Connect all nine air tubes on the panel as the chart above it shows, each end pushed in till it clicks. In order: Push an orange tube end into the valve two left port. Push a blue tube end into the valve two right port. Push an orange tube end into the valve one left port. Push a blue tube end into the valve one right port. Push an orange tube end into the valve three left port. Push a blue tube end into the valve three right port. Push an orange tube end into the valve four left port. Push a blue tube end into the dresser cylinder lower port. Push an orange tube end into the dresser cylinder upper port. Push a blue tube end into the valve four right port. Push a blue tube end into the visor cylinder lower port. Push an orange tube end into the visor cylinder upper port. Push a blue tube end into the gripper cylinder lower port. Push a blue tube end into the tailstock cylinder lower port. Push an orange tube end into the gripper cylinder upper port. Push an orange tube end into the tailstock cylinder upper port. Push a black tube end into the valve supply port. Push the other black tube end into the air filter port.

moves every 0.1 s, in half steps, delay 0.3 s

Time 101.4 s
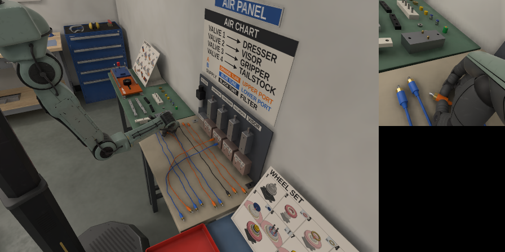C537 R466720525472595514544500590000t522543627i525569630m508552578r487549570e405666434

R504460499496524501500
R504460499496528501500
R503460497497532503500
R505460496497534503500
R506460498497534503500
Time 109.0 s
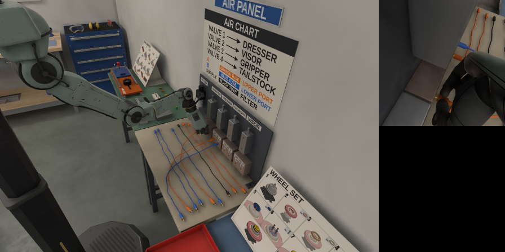C537 R522710519518592536541526413000t522544628i524568631m508554575r487552568e434642465

Rt500499500
Rt500497500i501502500
Rt500493500i500507499m500499503r500499503
Ri499507499m500498508r500498506
Rt500497501i498504500m500498509r500499506
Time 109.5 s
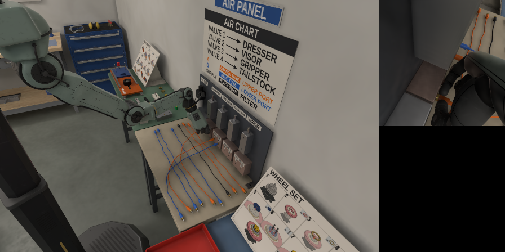C537 R523709519518592536542526413001t523543628i526571631m508554575r487552568e434642465

Ri498500500m500500507r500499506
R499496496i498499500m500501506r500498505
R494492494r500498505
R489488491m500500503
R486482489
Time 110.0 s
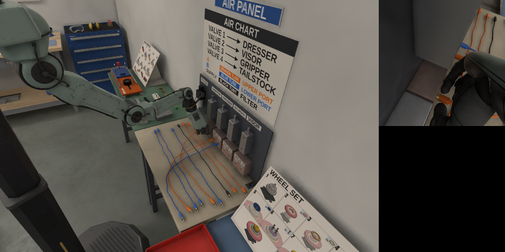C537 R522709520518592536542526413009t522537629i525577631m508552586r487550576e434642465

R480476489
R473476487500496500500
R467472487499488498500
R461470487499480496500
R452470485498474494500
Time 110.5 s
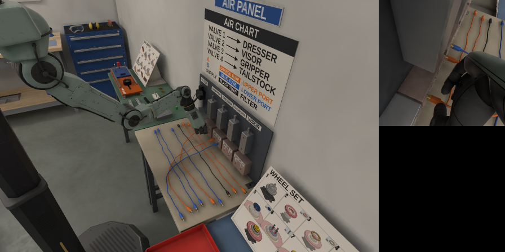C537 R518704517518592536542526413009t522537629i524577630m508552589r487548580e429648461

R445474485498468492500
R442478488500466492500
R439480491500464492500
R438484494498464492500
R436488494498464494500
